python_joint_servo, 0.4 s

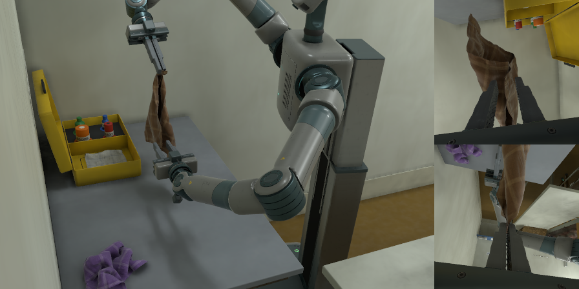R joints 138 15 -143 91 -155 -60 -102, 556 58 500, -28 77 -57, -94 -34 0, 3. L joints 70 62 -100 113 23 27 -138, 557 114 250, 26 -96 -3, 96 26 0, 32. Torso joints 763. Base. Camera 572 1495 1045, -12 -86 -49, -99 12 4
right.servo_j([2.408, 0.259, -2.498, 1.585, -2.706, -1.043, -1.773])
right.gripper.move(0.003)
left.servo_j([1.221, 1.076, -1.744, 1.968, 0.406, 0.465, -2.402])
left.gripper.move(0.032)
torso.move(0.763)
base.move(0.000, 0.000, 0.000)

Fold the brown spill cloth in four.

left.servo_j([1.225, 1.039, -1.744, 1.971, 0.453, 0.429, -2.444])
